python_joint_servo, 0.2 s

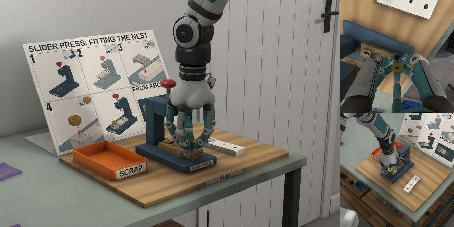R joints 9 45 105 -1 28 -131, 572 -83 71, 2 -1 -100, -53 85 -2, 23, tips 0 -20 145, 18 -7 145, 11 15 145, -12 15 146, -18 -6 145. Torso joints 748. Base. Camera 120 996 475, 41 -87 -28, -91 -42 -1
arm.servo_j([0.159, 0.789, 1.838, -0.011, 0.491, -2.282])
arm.gripper.move(0.023)
arm.move_thumb(0.000, -0.020, 0.145)
arm.move_index(0.018, -0.007, 0.145)
arm.move_middle(0.011, 0.015, 0.145)
arm.move_ring(-0.012, 0.015, 0.146)
arm.move_little(-0.018, -0.006, 0.145)
torso.move(0.748)
base.move(0.000, 0.000, 0.000)

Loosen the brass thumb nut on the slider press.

arm.servo_j([0.156, 0.780, 1.853, -0.025, 0.473, -2.588])
arm.gripper.move(0.008)
arm.move_thumb(0.000, -0.013, 0.142)
arm.move_index(0.009, -0.003, 0.140)
arm.move_middle(0.006, 0.007, 0.140)
arm.move_ring(-0.005, 0.006, 0.140)
arm.move_little(-0.008, -0.003, 0.140)
